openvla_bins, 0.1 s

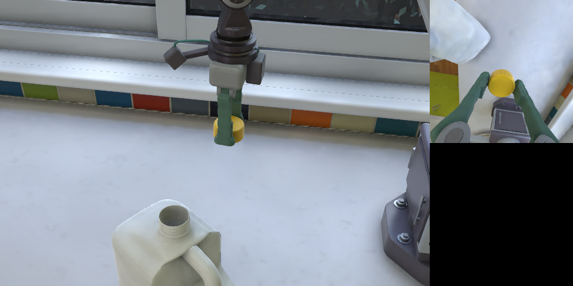R 23 -28 791, -2 80 60, 25 -58 78, 46. Camera 778, 0 -79 -61

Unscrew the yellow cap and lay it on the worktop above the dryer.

132 134 144 128 132 131 92
